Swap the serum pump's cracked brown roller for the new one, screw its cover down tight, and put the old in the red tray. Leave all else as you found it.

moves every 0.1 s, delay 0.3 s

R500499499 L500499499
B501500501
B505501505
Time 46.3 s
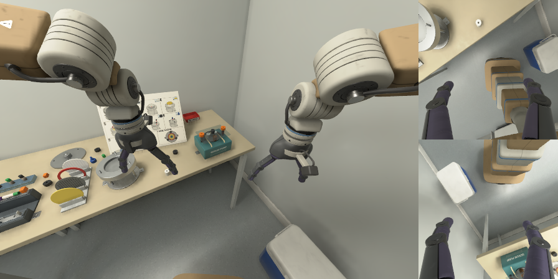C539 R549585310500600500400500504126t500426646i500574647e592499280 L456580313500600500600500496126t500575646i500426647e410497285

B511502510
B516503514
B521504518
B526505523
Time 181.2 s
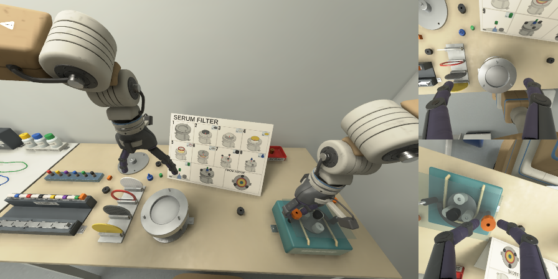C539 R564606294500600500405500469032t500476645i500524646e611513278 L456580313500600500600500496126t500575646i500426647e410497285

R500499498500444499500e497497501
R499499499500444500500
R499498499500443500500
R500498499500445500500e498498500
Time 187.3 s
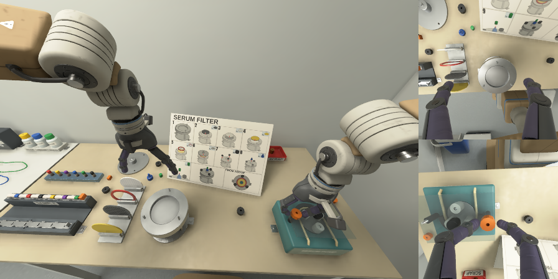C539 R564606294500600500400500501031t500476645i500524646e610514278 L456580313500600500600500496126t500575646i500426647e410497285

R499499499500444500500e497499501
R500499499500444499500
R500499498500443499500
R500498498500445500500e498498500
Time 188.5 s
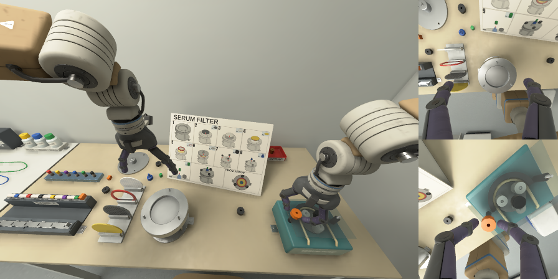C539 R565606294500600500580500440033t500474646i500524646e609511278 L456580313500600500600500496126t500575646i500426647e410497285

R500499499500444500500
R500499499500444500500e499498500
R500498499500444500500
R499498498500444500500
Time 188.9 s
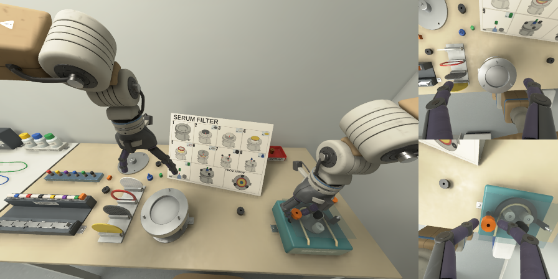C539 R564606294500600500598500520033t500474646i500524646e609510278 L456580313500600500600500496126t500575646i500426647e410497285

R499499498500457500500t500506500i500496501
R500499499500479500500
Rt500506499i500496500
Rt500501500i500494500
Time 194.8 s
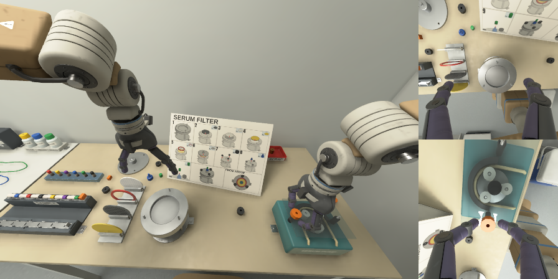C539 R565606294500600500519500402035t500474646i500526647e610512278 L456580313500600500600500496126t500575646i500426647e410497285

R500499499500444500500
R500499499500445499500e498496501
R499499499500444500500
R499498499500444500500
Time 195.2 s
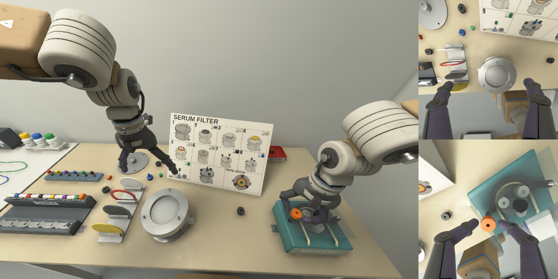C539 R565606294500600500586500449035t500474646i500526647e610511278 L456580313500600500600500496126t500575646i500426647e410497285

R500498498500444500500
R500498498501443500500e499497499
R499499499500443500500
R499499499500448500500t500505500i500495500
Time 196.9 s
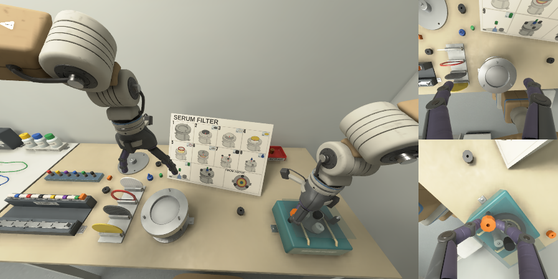C539 R565607294500600500578500563021t500481645i500518646e609510278 L456580313500600500600500496126t500575646i500426647e410497285

R500498499500556500500
R500498499500557500500e499501501
R500498499500556500500
R500498499500556500500
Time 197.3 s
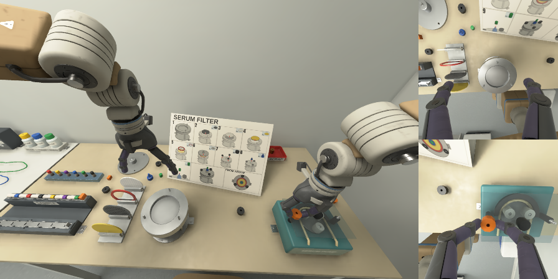C539 R565607294500600500599500485021t500481645i500518646e609511278 L456580313500600500600500496126t500575646i500426647e410497285

R500498499500556500500
R500498499500556500500e499500501
R500498499500556500500
R500498499500555500500
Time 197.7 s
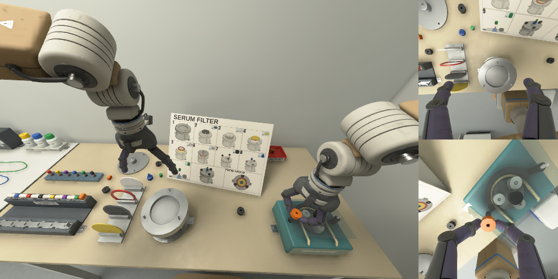C539 R565606294500600500555500416021t500481645i500518646e610512278 L456580313500600500600500496126t500575646i500426647e410497285

R500498499500556500500
R500498499500556500500e500500500
R500498499500556500500
R500498498500556500500
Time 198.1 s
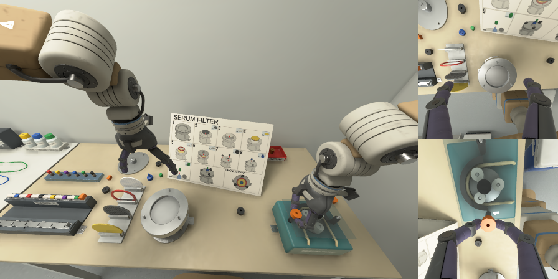C539 R564607294500600500475500403021t500481645i500518646e610513278 L456580313500600500600500496126t500575646i500426647e410497285

R500498498500557500500
R500498498500556500500e500500501
R500498498500557500500
R500498498500556500500
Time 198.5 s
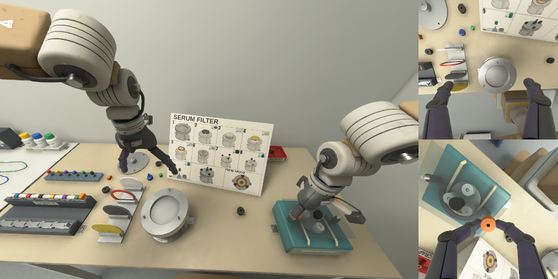C539 R565606294500600500411500454021t500481645i500518646e610513278 L456580313500600500600500496126t500575646i500426647e410497285

R500498499500555500500e500500500
R500498499500556500500
R500498498500556500500
R500498498500553500500t500520492i500470486
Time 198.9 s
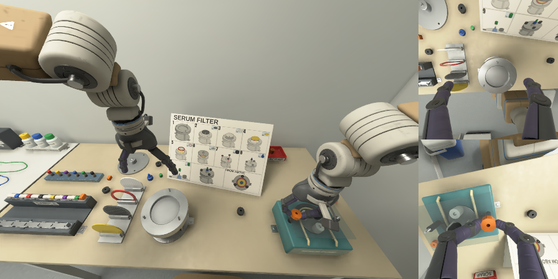C539 R565607294500600500406500535021t500481645i500518646e611514279 L456580313500600500600500496126t500575646i500426647e410497285

R500498499500534500500t500507498i500489497
R500498499500508500500t500499500i500501500
R500498498500478500500t500497500i500503500e499498500
R500498499500455500500t500496499i500503499
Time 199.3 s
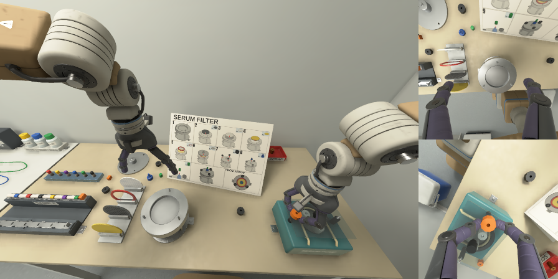C539 R565607294500600500458500591021t500481645i500519646e611515279 L456580313500600500600500496126t500575646i500426647e410497285

R499499499500446500500t500497500
R499499499500445500500t500499500e498498500
R499499499500444500500
R499498499500444500500t500499500i500502500
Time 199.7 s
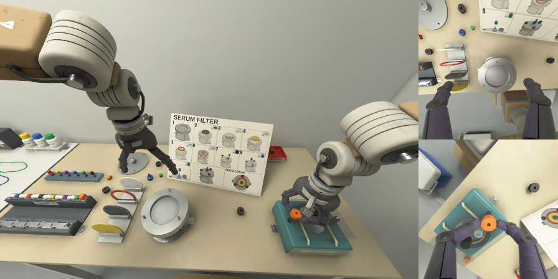C539 R565607294500600500426500567028t500477645i500522646e611515279 L456580313500600500600500496126t500575646i500426647e410497285

R499498499500445500500t500498501i500502501e499496500
R500499499500444500500
R500499499500443500500
R500499498500444500500
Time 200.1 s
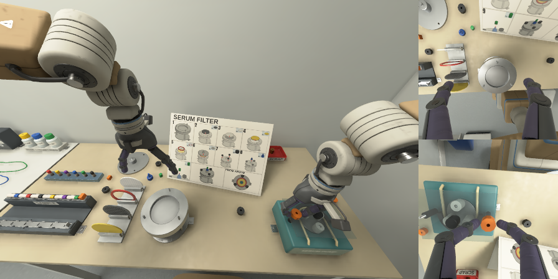C539 R564606294500600500400500491030t500476645i500523646e611514278 L456580313500600500600500496126t500575646i500426647e410497285

R499499499501443500500e498497500
R499499499501444500500
R500498499500444499500
R500498499500443500500
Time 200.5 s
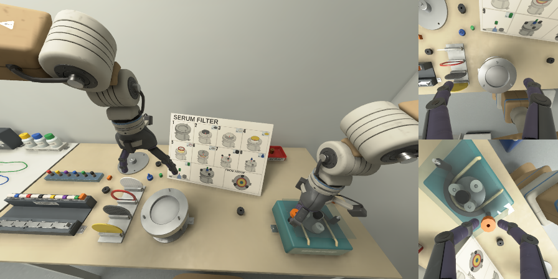C539 R565607294500600500440500420033t500475646i500525647e610513278 L456580313500600500600500496126t500575646i500426647e410497285

R499499499500443500500e499497500
R499499499501445500500
R500498499501444500500
R500498498500444500500
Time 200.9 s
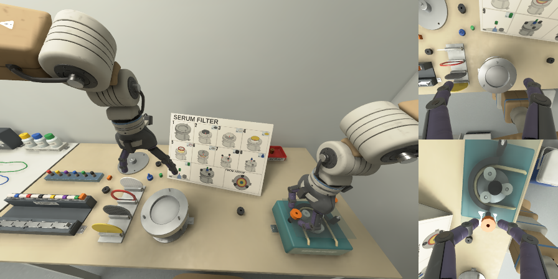C539 R565607294500600500520500402033t500475646i500525647e610512278 L456580313500600500600500496126t500575646i500426647e410497285

R500499498500443500500e497497500
R500499499500444500500
R499498499500443500500
R499499499500443500500
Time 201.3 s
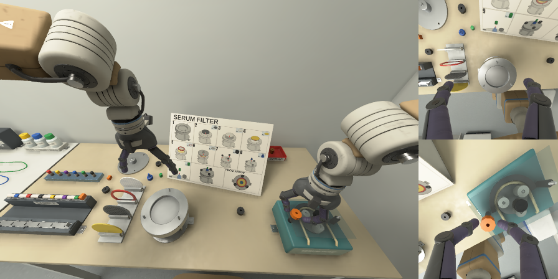C539 R565606294500600500586500448033t500475646i500525647e610512278 L456580313500600500600500496126t500575646i500426647e410497285

R500499499501444500500
R500499499501445500500e498497500
R500498499500445500500
R499498499500447500500t500505500i500495500
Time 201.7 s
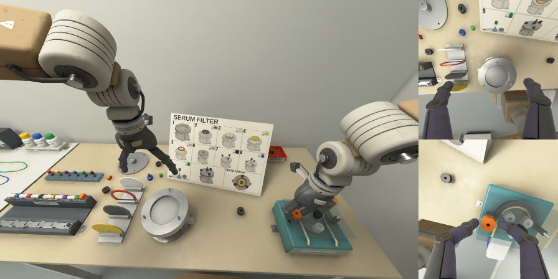C539 R565607294500600500595500530033t500475646i500525647e609511278 L456580313500600500600500496126t500575646i500426647e410497285

R499499499500466500500
Rt500505500i500495500
R500499499500498500500t500505500i500495500
Rt500501499i500498499
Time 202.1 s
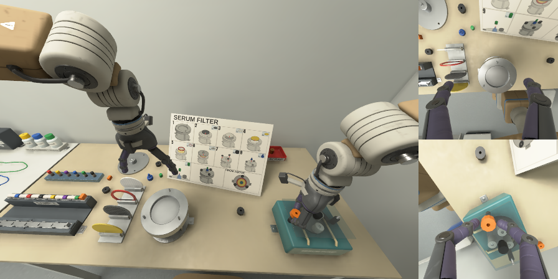C539 R565607294500600500548500588029t500477646i500523647e609510278 L456580313500600500600500496126t500575646i500426647e410497285

Rt500511496i500484494
Rt500521490i500470485
R500498499500504500500t500530484i500458475
R500498499500521500500t500535479i500453467
R500498499500540500500t500535479i500452466e498499500
R500498499500549500500t500536479
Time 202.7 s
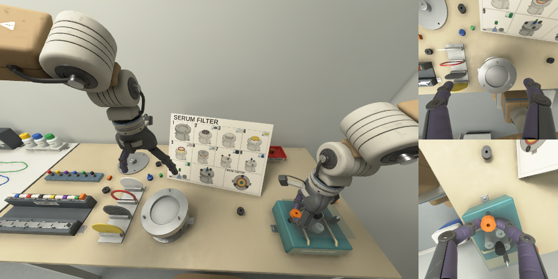C539 R565607294500600500543500590021t500481646i500519646e609510278 L456580313500600500600500496126t500575646i500426647e410497285

R500498499500551500500
R500498499500551500500
R500498499500551499500
R500498499500551500500e498500501
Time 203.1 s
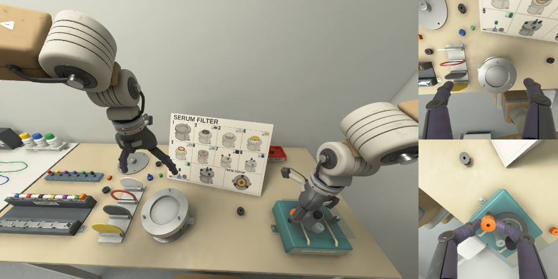C539 R565607294500600500581500558020t500482645i500518646e609510278 L456580313500600500600500496126t500575646i500426647e410497285

R500498499500550500500
R500498499500551500500
R500498499500551500500
R500498499500551500500e500501500
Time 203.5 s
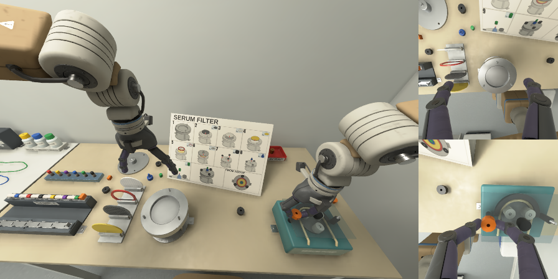C539 R565607294500600500599500487020t500482645i500518646e609511278 L456580313500600500600500496126t500575646i500426647e410497285

R500498499500551500500
R500498498500551500500
R500498498500551500500
R500498498500550500500e500499500
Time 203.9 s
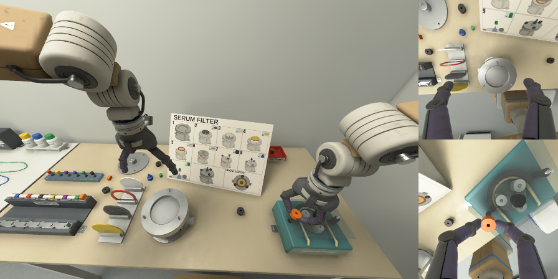C539 R564607294500600500562500422020t500482645i500518646e610512278 L456580313500600500600500496126t500575646i500426647e410497285

R500498498500551500500
R500498498500551500500
R500498498500551500500
R500498498500551500500
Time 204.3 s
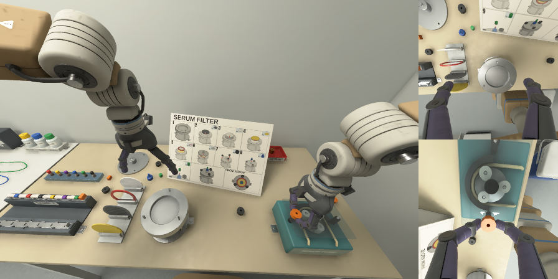C539 R564607294500600500492500400020t500482645i500518646e610513278 L456580313500600500600500496126t500575646i500426647e410497285

R500498498499551500500e499500501
R500498498499552500500
R500498498500550500500
R500498498500541500500
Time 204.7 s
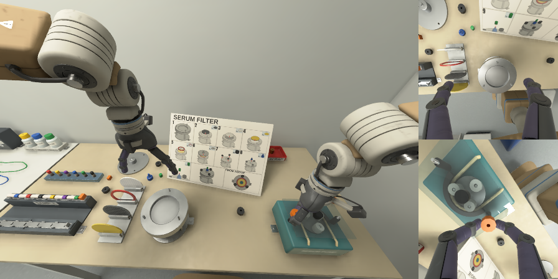C539 R565607294500600501425500433020t500482645i500518646e611514278 L456580313500600500600500496126t500575646i500426647e410497285

R500498498500531500500t500535479i500451465
R500498499500527500500e498498500
R499498499500525500500
R499497498500525500500
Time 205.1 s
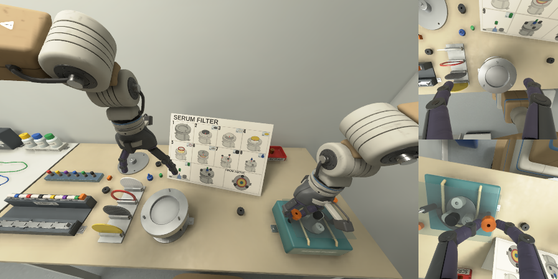C539 R565607294500600500400500497020t500482645i500518646e611515278 L456580313500600500600500496126t500575646i500426647e410497285

R500497499500526500500
R500498499500526500500
R499498498500525500500
R499497499500525500500
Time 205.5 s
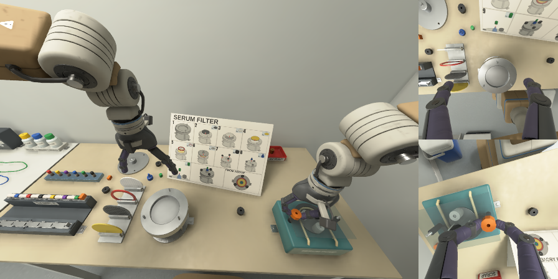C539 R565607294500600500407500536020t500482645i500518646e611514278 L456580313500600500600500496126t500575646i500426647e410497285

R500498499500526500500
R499498499500526500500
R499497499500525500500e498498500
R500497499500525500500
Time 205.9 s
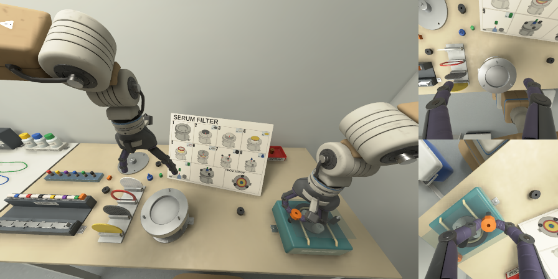C539 R565607294500600500427500568020t500482645i500518646e611515279 L456580313500600500600500496126t500575646i500426647e410497285

R500498499500526500500
R499498499500522500500
R499497499500517500500
R500497499500509500500
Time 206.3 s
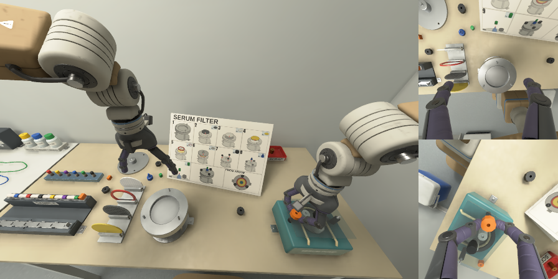C539 R565607294500600500457500590020t500482645i500518646e611515279 L456580313500600500600500496126t500575646i500426647e410497285

hold
hold
Rt500528486i500460477
R499498499501496500500t500510497i500485495
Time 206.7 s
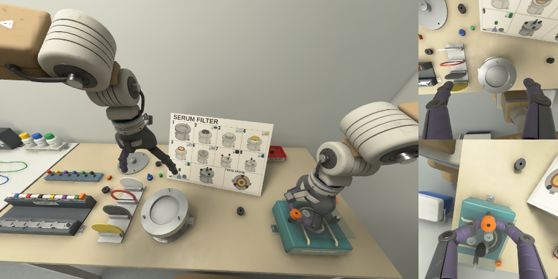C539 R565607294500600500481500598020t500482645i500518646e611515279 L456580313500600500600500496126t500575646i500426647e410497285

R499498499501478500500t500499500i500501500
R500498499500458500500t500497500i500503500e497496500
R500498499500448499500t500496500i500504500
R499498499500446499500
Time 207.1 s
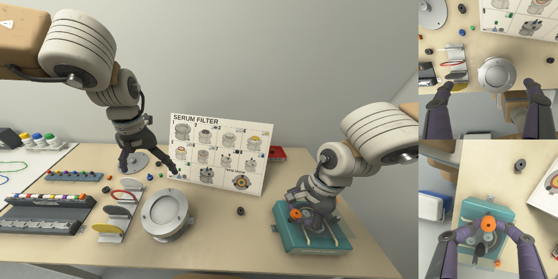C539 R565607294500600501475499597021t500481646i500519646e611516279 L456580313500600500600500496126t500575646i500426647e410497285

R499499498500445500500
R500499498500446500500t500499500i500502500e499499500
R500499499500445500500t500499500
R500499499500446500500t500498500
